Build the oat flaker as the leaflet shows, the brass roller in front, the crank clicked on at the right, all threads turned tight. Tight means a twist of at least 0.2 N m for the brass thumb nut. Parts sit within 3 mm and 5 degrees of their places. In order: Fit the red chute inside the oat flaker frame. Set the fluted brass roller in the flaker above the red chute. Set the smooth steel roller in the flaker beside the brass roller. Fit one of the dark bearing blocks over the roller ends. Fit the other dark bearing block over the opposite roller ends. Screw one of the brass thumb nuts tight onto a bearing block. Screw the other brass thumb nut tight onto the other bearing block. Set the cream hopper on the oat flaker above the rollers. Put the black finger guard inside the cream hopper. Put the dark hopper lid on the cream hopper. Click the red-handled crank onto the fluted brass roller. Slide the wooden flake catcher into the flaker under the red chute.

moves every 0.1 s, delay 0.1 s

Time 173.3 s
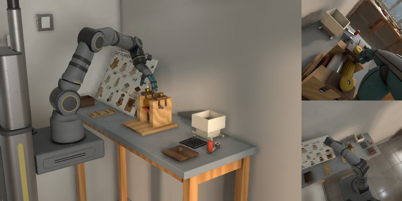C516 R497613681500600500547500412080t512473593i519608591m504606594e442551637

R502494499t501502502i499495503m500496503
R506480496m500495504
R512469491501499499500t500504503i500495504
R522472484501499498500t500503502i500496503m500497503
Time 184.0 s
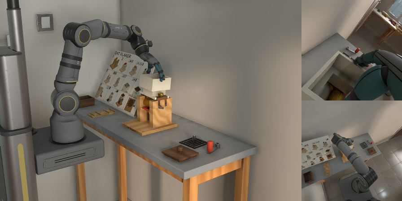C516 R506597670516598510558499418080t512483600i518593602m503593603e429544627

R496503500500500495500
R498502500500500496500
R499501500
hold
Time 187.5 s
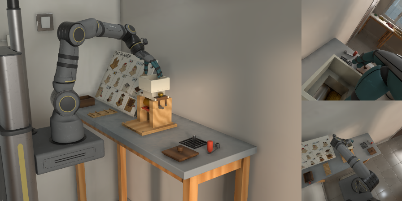C516 R503593670522597510557495418080t514487602i520591603m505592604e425543625

hold
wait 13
R501491499500498500500t500508501i500492501m500495500
R502483497500496500500t500514501i500486501m500490500
R507484491499493500500t500515501i500485501m500487500
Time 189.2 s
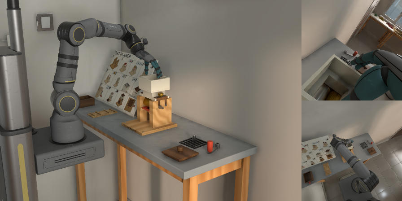C516 R503592670522597510558495419079t513494604i520584605m505587605e424543625

R512491484498490501500t500512500i500487500m500487500
R519497475497487501500t500512500i500487500m500487500
R524499468496485501500t500512500i500488500m500488500
R527499464496484501500t500510500i500495500m500488500
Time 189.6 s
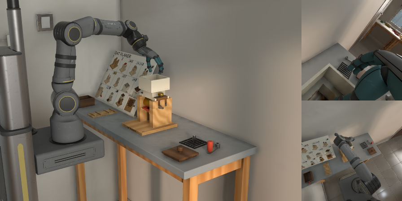C516 R508588663520597510569493428046t513510605i520567605m505571605e420543622

R528500462497484501500t500503500i500496500m500495500
R528500461497484501500t500503500m500496500
R528499462497485501500m500499500
R528500462496485501500t500506499i499496500m500497500
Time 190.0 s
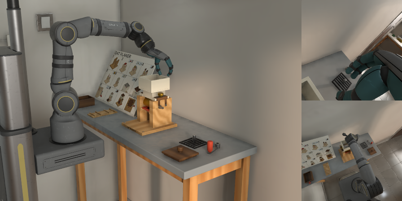C516 R518588649516598510582492444032t513517605i520561605m505562605e419542620

R528501462496484500500t500501500i500499500m500500501
R528507462497484500500m500499500
R528514462497484500500
R529525462497485501500i500501500
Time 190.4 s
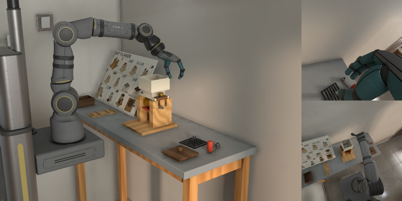C516 R528590636513599508592491462029t513519604i520560605m505561605e422543619

R528535462496485501500
R528542463496484501500
R526545465496484500500
R522547471497484500500
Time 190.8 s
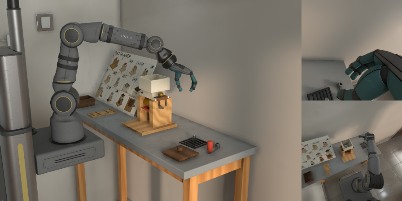C516 R538603622510599506598491481030t512518605i520560605m505561605e432544618

R516547478497485501500
R509547487496484501500e524509483
R504546495496484501500
R501543499497485500500
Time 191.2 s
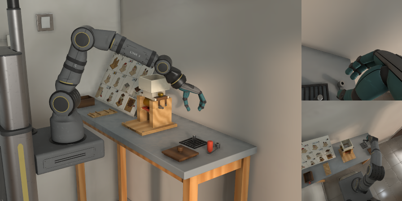C516 R544620614508600504600492501030t512518605i520560605m505561605e442548612

R500539501498487500500
R500530500498490500500
R500520500498493500500
R500510501
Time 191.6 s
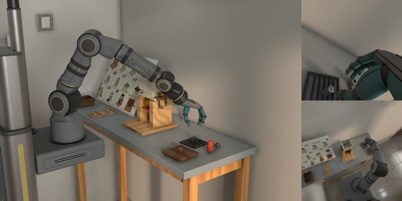C516 R544634614507600502598493517030t512518605i520560605m505561605e447551607

hold
hold
hold
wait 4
R500506501
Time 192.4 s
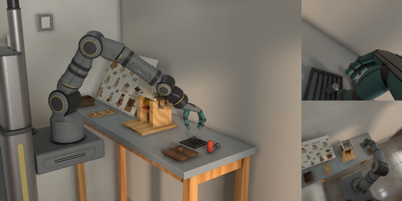C516 R544635614507600501598493519030t512518605i520560605m505561605e448551606

R500513502500500501500
R501521502
R502525501
R501521500
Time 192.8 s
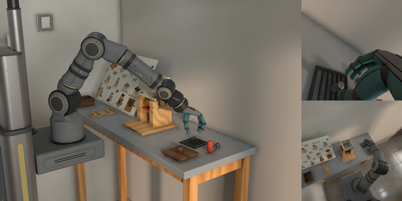C516 R544642615506600501598494519030t512518605i520560605m505561605e451553605

R501513500
hold
R501502501
hold
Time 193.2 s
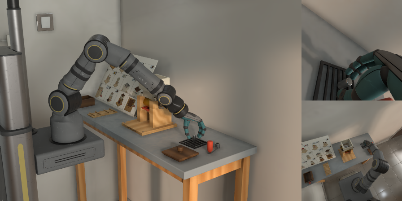C516 R544645615506600501598493519030t512518605i520560605m505561605e452555604

R500500500t500505500i500495500m500495500
hold
Rt500505500i500495500m500495500
Rt500505500i500495500m500495500
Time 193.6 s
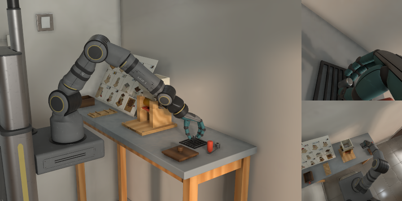C516 R544645615507600501598493519020t513523605i520556605m505556605e452555604

Rt500504500i500495500m500495500
Rt500505500i500495500m500495500
Rt500505500i500494500m500495500
Rt500505500i500494500m500495500
